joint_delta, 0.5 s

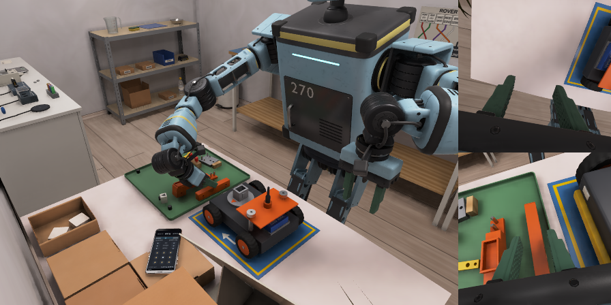R joints 79 18 -89 54 -76 107 -140, 416 -165 856, -72 3 -70, 3 100 0, 35. L joints 105 72 -88 125 92 -93 53, 364 336 1051, 0 1 -100, 2 -100 -1, 55. Torso joints 496. Base. Camera 945 579 1517, -55 -66 -51, -76 65 -2

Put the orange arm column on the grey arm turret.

R475511492536489476514500 B500500500
